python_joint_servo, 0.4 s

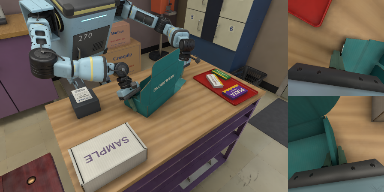R joints 107 30 -100 94 51 -65 75, 606 -129 24, 47 2 -88, 2 -100 -1, 14. L joints 91 38 -67 72 73 -85 31, 600 279 13, 1 -11 -99, 2 -99 11, 0. Torso joints 387. Base. Camera 1073 -582 624, -53 57 -63, 74 67 0
right.servo_j([1.863, 0.519, -1.743, 1.638, 0.885, -1.137, 1.308])
right.gripper.move(0.014)
left.servo_j([1.584, 0.660, -1.163, 1.264, 1.282, -1.484, 0.542])
left.gripper.move(0.000)
torso.move(0.387)
base.move(0.000, 0.000, 0.000)

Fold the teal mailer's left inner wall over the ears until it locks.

right.servo_j([1.857, 0.518, -1.748, 1.637, 0.871, -1.132, 1.316])
left.servo_j([1.563, 0.679, -1.117, 1.285, 1.338, -1.465, 0.541])
